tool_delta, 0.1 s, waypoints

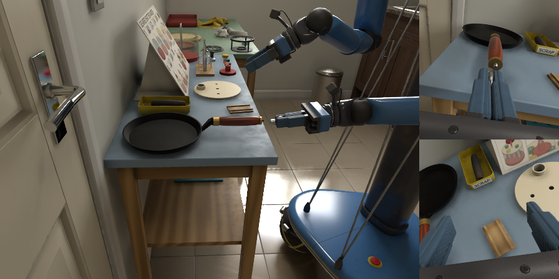R 132 265 898, -81 58 6, 15 11 98, 94. L 202 373 722, -99 11 -7, -7 0 100, 6. Base. Camera 418, 1 52 86, 100 -1 0

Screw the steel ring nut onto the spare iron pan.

R500500500500500500500 L498507497499511500494 B500500500
